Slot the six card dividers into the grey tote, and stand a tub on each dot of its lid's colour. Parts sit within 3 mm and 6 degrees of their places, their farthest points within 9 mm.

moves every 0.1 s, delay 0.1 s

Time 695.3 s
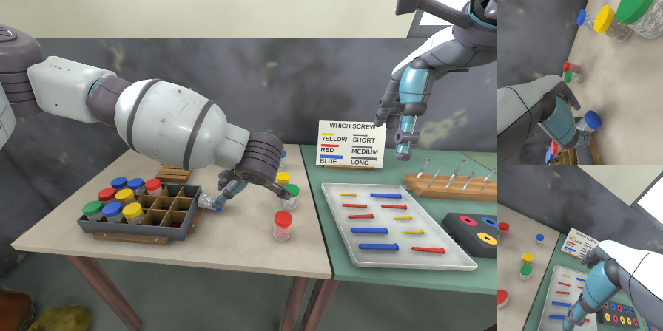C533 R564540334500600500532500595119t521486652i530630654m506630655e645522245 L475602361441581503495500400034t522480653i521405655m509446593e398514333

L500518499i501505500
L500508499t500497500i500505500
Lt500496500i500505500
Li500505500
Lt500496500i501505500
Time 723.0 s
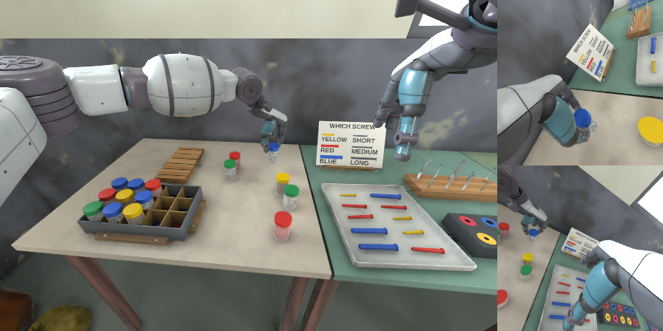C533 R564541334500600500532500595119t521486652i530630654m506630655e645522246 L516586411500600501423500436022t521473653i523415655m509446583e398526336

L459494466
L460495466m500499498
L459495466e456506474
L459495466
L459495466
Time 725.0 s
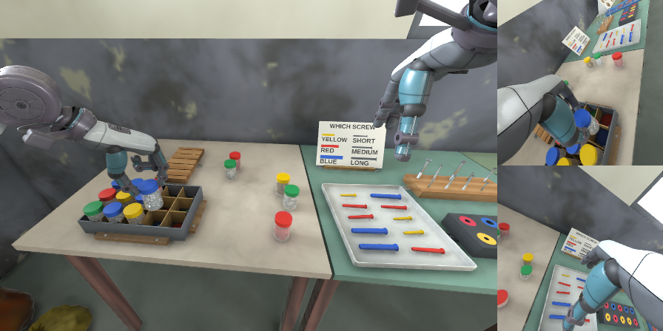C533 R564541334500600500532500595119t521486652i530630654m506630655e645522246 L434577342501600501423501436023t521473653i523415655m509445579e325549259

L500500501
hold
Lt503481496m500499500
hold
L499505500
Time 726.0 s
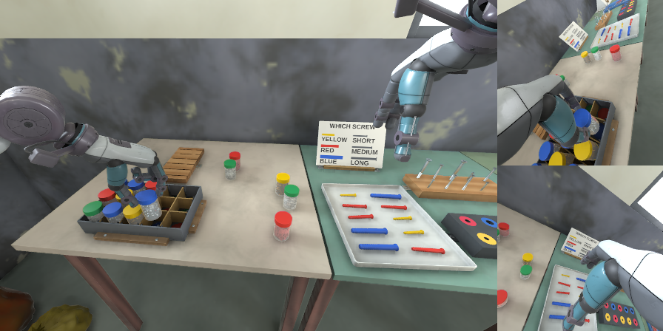C533 R564541334500600500532500595119t521486652i530630654m506630655e645522245 L432587342500600499423500436023t522473653i523415655m509444579e324549256

L500524499
L500514500
L500507500
L500504500
hold
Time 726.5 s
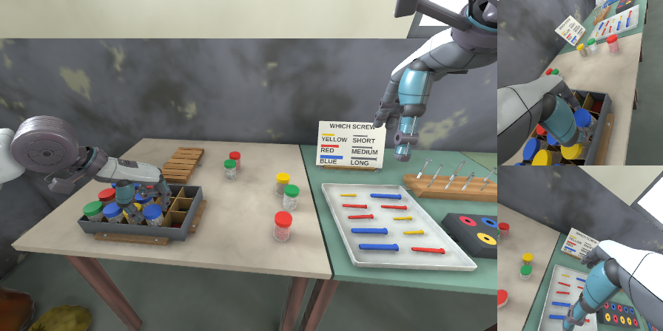C533 R564541334500600500532500595119t521486652i530630654m506630655e645522246 L432598342500600500423500436023t522473653i523415655m509444579e324550254

L500501500
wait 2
Lt501491498i501509498
Lt499500500i500501500
L500501500500499500500t500501500i500499500
hold
Lt501500500i500499500
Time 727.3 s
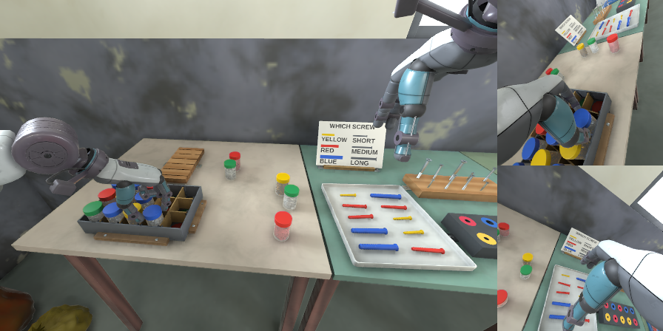C533 R564541334500600500532500595119t521486652i530630654m506630655e645522246 L432599342500600500424500435026t522475653i523413655m509444579e324550254

Lt500501500i500499500
Lt500505500i499495500m500500501
L500498500t500509500i499490500m500501506
L501488500t499508500i499490500m500500507
L504478500t499504500m500500507
L517473499m500500507
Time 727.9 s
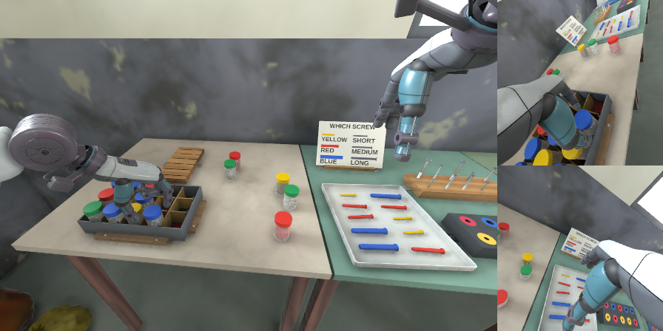C533 R564541334500600500532500595119t521486652i530630654m506630655e645522246 L432596342500600500424500435039t522483653i522402655m509444585e324550254

L532476498m500501506
L545486497t500499500m500501505
L552496497
L555502496500501500500
L556502496e526478552
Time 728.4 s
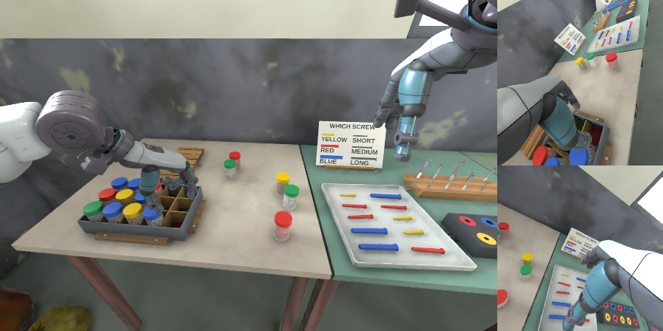C533 R564541334501600500532500595119t521486652i530630654m506630655e645522246 L453588341500600500424499435039t521483653i522401655m509446593e329543271

Re501502500 L556503496e530481552
L556503495e534482552
L555503495e538481550
L555503496e542483549
L555503496e546483547
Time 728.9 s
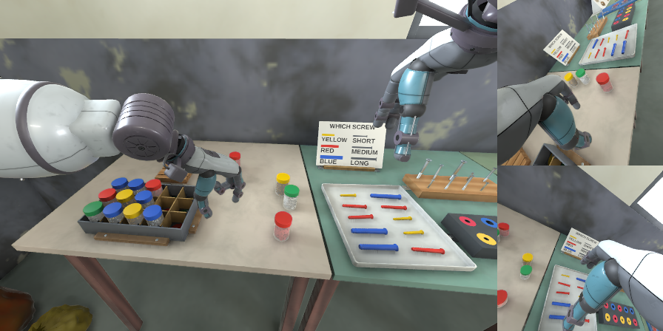C533 R564541334501600500532500595119t521486652i530630654m506630655e645522246 L483589339499600500423499436039t521483653i522401655m509446593e346532299

L556502496e549486545
L555502496e550486541
L553503496e552489537
L544502497e544494529
L532501497
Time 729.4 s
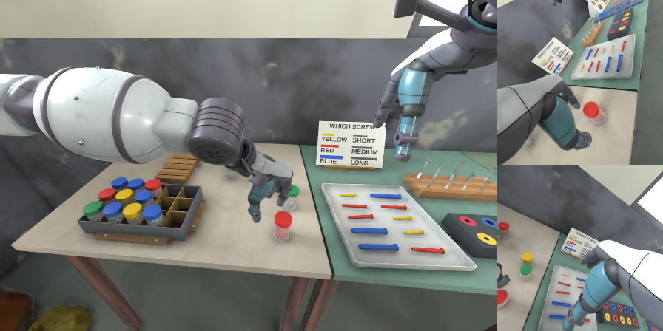C533 R564541334501600500532500595119t521486652i530630654m506630655e645522246 L511591337499600500423499436039t521483653i522401655m509446593e373524323

L517501499
hold
hold
hold
Re499504503 L500512501t500498500i500502500e499512501
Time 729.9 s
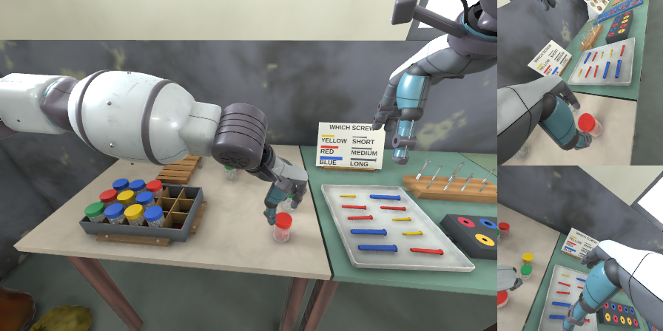C533 R564542334500600500532500595119t521486652i530630654m506630655e645523246 L518592337500600500423500436039t521483653i522401655m509446593e383524329

L502524502t500495500i500505500
L501523502
L501510502t500496500i500505500
Lt500496500i501505500
Li501506500
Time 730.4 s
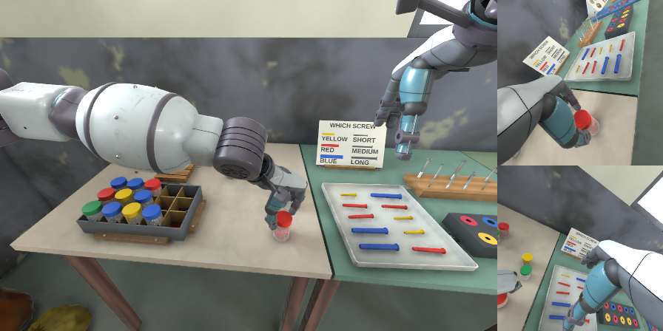C533 R564540334500600500532500595119t521486652i530630654m506630655e645522245 L518598337500600500423500436031t521478653i522407655m509446593e383527329

Lt500496500i501506500
L500501500t500496500i500506500
Lt500496500i500505500
Li500504499
Lt501490498i502510497m500500497
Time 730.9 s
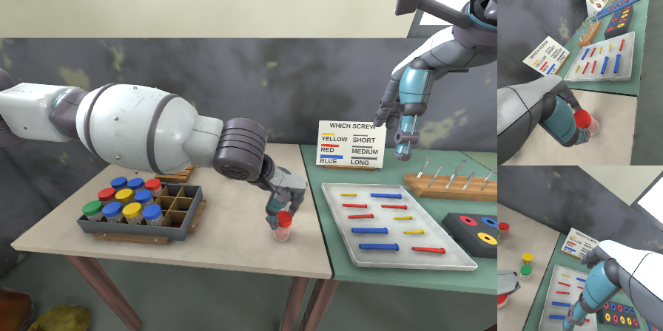C533 R564540334500600500532500595119t521486652i530630654m506630655e645522246 L518598337500600500423500436024t521474653i522413655m509446593e383527329

L500499500t501483496i502517495m500501496
L500490500t501481496i502517496
L498480501i502518496m500500496
L491474502m500500496e486489491
Re500500500 L481474504m500500496e477494486
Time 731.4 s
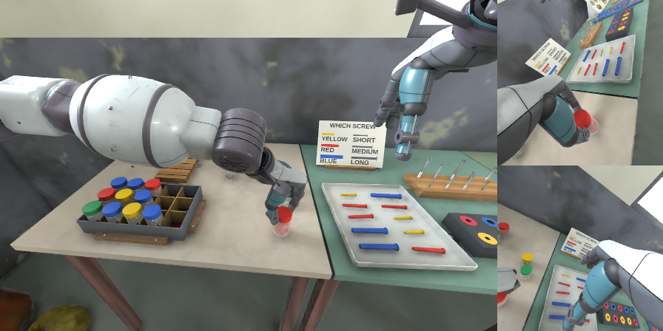C533 R564540334500600500532500595119t521486652i530630654m506630655e644522245 L517593337500600500423500436022t521473653i523415654m509446587e382524328

L467479507t502481496m500500496e464499478
L456484511e455501470
L450492511m500500496e452509466
L450492511e454513464
L451493511m500499497
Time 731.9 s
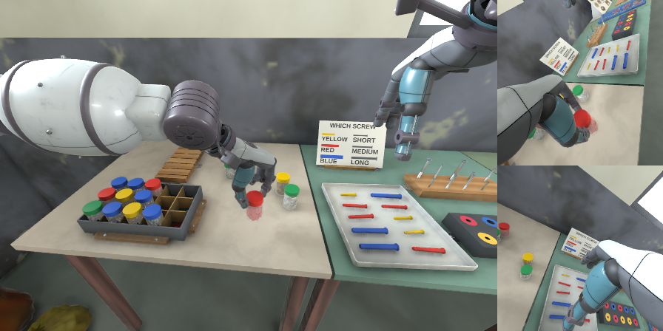C533 R564540334500600500532500595119t521486652i530630654m506630655e645522246 L497584341501600500423501436022t521473653i523415654m509446581e364525316

L451494510
L450493511
L450493511
L450493511
L450494511
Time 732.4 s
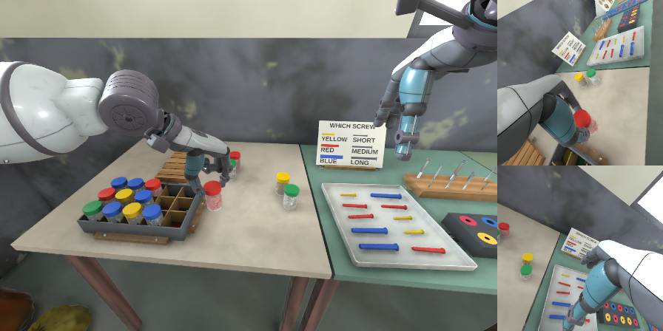C533 R564540334500600500532500595119t521486652i530630654m506630655e645522246 L471581347501600500423501436023t521473653i523415654m509445579e343532295

L451494511
L451494511
L451494511
L452495510
L461497509
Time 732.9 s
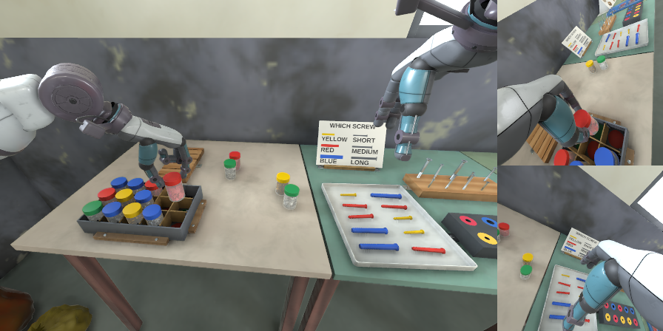C533 R564540334500600500532500595119t521486652i530630654m506630655e645522246 L444578353501600500423501436023t521473653i523415654m509445579e331540275

L472499506
L486500503
hold
hold
hold
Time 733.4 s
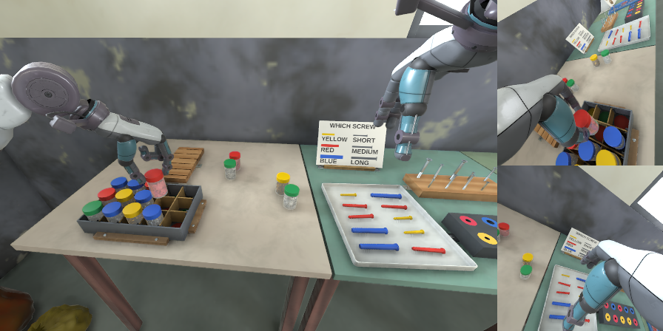C533 R564540334500600500532500595119t521486652i530630654m506630655e645522246 L434577355500600500423500436023t521473653i523415654m509445579e327544267

L500510502
L500521503
L500529502
L500532500
L500532499
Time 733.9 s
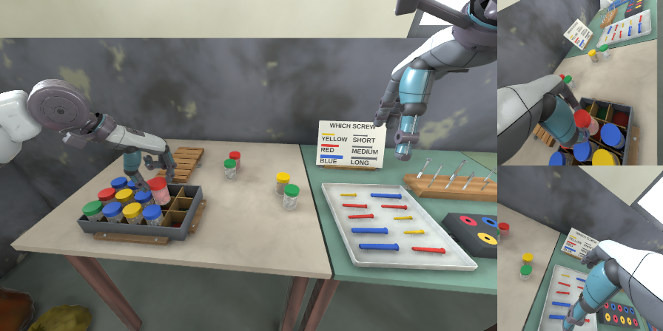C533 R564540334500600500532500595119t521486652i530630654m506630655e645522246 L434586355500600500423500436023t521473653i523415654m509445579e327545267

L500527499
L500518500
L500511500
L500505500
L500503500
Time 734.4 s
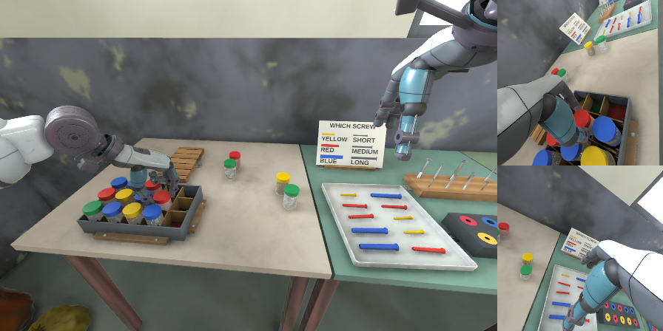C533 R564540334500600500532500595119t521486652i530630654m506630655e645522246 L434597355500600500423500436023t521473653i523415654m509445579e327546266

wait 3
Lt501491498i501509498
Lt499500500i500501500
Lt500501500i500499500
L500501500500499500500
Lt500501500i500499500
L500501500i500499500
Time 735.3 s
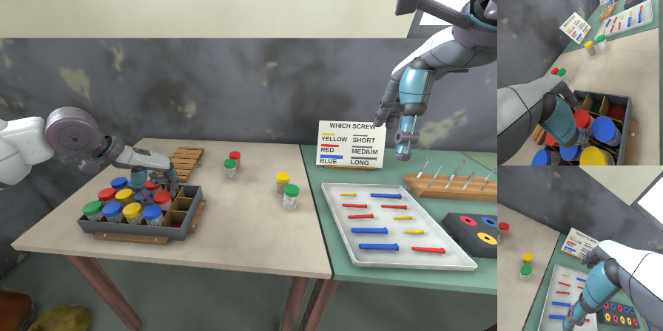C533 R564540334500600500532500595119t521486652i530630654m506630655e645522246 L434598355500600500424500435026t521475653i522413655m509445579e327547266

Lt500505500i499495500m500500501
L500498500t501508500i499490500m500501506
L501489500i499490500m500500507
L503479500m500500508
L516474501t500501500m499500507
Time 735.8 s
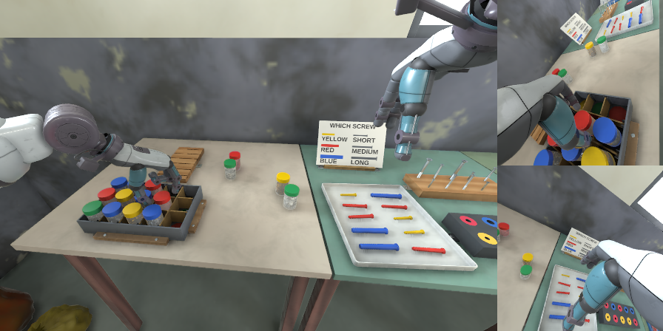C533 R564540334500600500532500595119t521486652i530630654m506630655e645522246 L434595355500600500424500435038t521482653i521403655m509445585e327546266

L531477503m499500506
L544486505500501500500e517482538
Re501503501 L551496505m500500502e522483544
L554501505e525483546
L555502505e528484546
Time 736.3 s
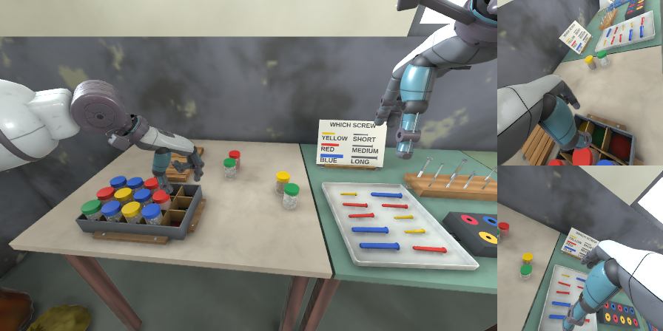C533 R563539334500600500532500595119t521486652i530630654m506630655e644522246 L454586357500600500424500436039t521483653i521401655m508446593e333538280

L554503505
L554504504
L554503505
L554502505e538488540
L553502505e541489538
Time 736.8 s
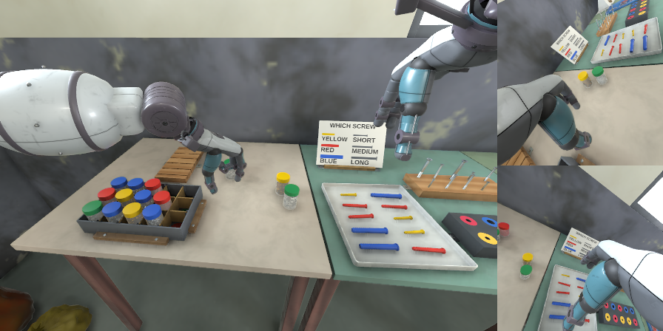C533 R564540334501600500532500595119t521486652i530630654m506630655e645522246 L483588360500600500424499436039t521483653i521401655m508446593e351530305

L553503504e545492537
L554502505
L554502505
L553503505e549492529
L552503505e546498526
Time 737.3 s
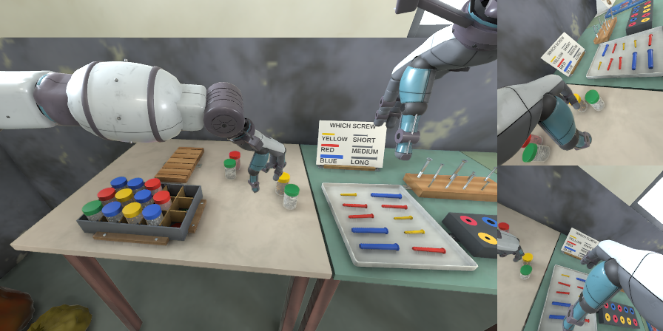C533 R564540334501600500532500595119t521486652i530630654m506630655e645522246 L512589362500600499424499436039t521483653i521401655m508446593e376524324

L543502504
L531502503
L515500502
L504500500
hold
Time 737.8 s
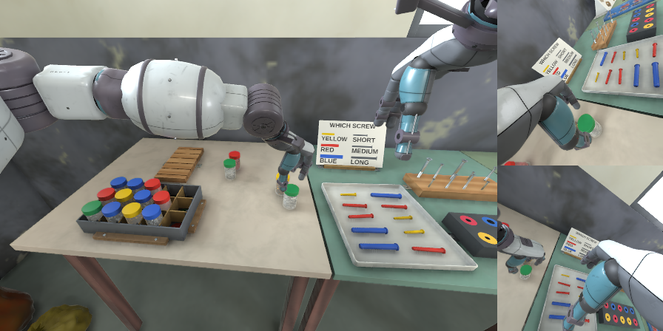C533 R564540334500600500532500595119t521486652i530630654m506630655e644522246 L529590364500600500424500436039t521483653i521401655m508446593e394522334

L499500500500501500500
hold
hold
L500513501t500498500i500502500
L501524502t500495500i500505500
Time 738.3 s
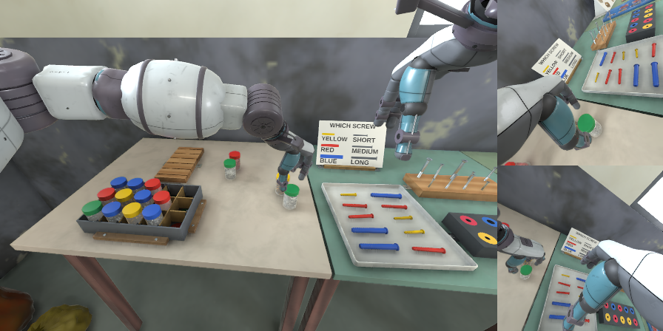C533 R564540334500600500532500595119t521486652i530630654m506630655e644522246 L529590364500600500423500436039t521483653i521401655m508446593e394522334

L501523502
L501511502t500496500i501505500e500509501
L500504500t500496500i501505500
Li501505500
Lt500496500i500505500
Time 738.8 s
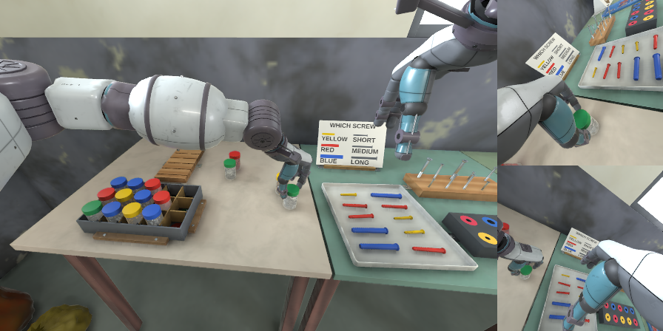C533 R564540334500600500532500595119t521486652i530630654m506630655e645522246 L529598365500600500423500436029t521477653i522408655m508446593e395527335

Lt500496500i500505500
Lt500496500i500505500
Lt500501500i500502500
Lt501494499i501507499m500500499
L500498500t501486497i502513497m500500496
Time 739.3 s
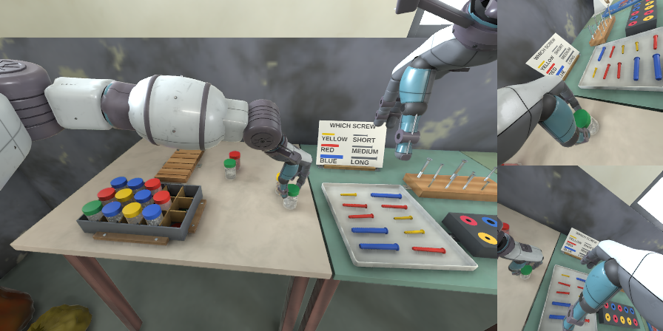C533 R564540334500600500532500595119t521486652i530630654m506630655e645522246 L529598365500600500423500436025t521475653i522413655m508446593e395526335

L500489500t502480496i503518495
L500477500m500500496
L499462500t501481496i502518496m500500496
L495453500m500500496e493480493
L483456501t502480496m500500496e482485489
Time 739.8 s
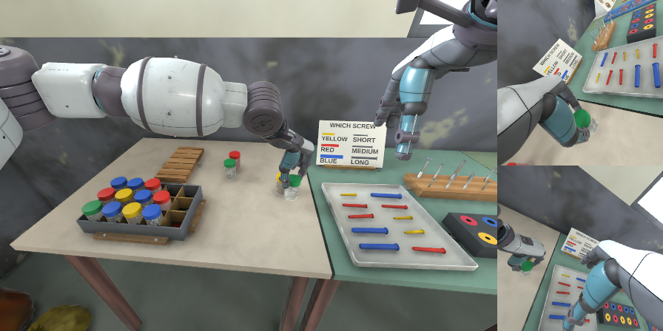C533 R564540334500600500532500595119t521486652i530630654m506630655e645522246 L529586365500600500423500436022t521473653i523415655m508446587e394521333

L468468502e471494485
L456482502m500500496
L449494502
L447500503t502481496i503519495m500500497e454511474
L447501503m500499497e456515473
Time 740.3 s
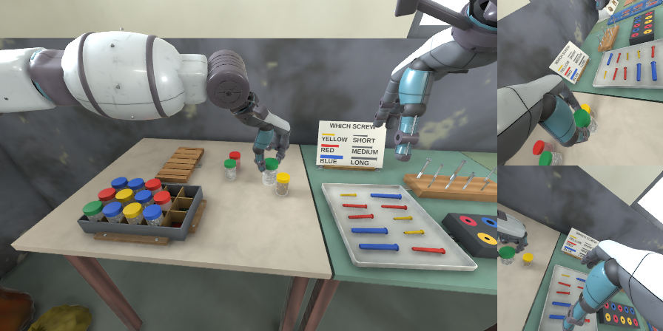C533 R564541334500600500532500595119t521486652i530630654m506630655e645522246 L508575366500600500423500436022t521472653i522414655m508446581e378519325

L447502502
L447501502
L447501502
L447502502e464516467
L447501503e466517466
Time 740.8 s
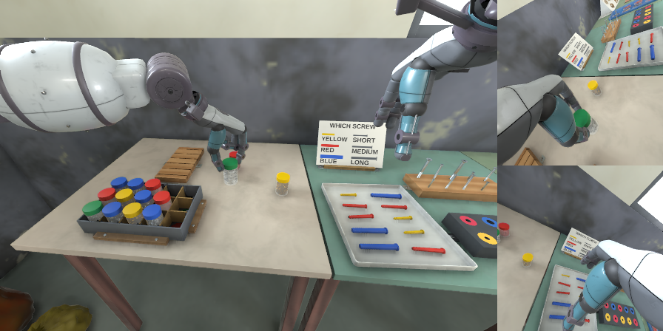C533 R564540334500600500532500595119t521486652i530630654m506630655e645522246 L480576367500600500423500436022t521472653i523414655m508445579e355526308

L447502503e470515466
L448501502e471516465
L448501502
L447501502
L449501503
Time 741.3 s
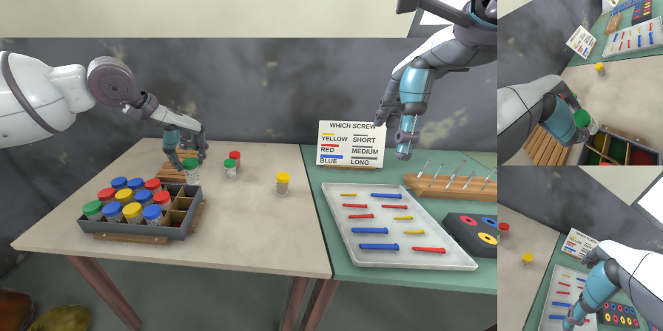C533 R564540334500600500532500595119t521486652i530630654m506630655e645522246 L452576368500600500423500436022t521472653i523414655m508445578e339534289

L458501502
L470501501
L485500501
L495500501
hold
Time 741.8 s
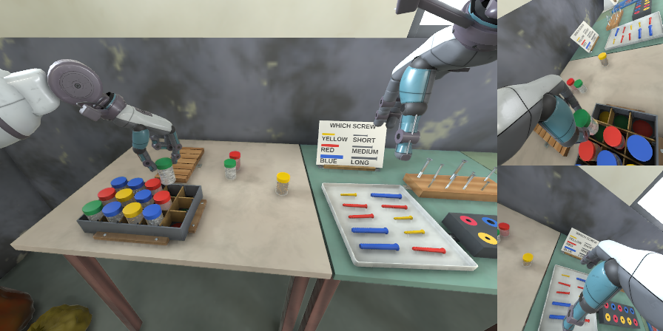C533 R564540334500600500532500595119t521486652i530630654m506630655e645522246 L435577368500600500423500436022t521472653i523414655m508445578e332540277

hold
L501510500
L500521500
L500530500
L500532500
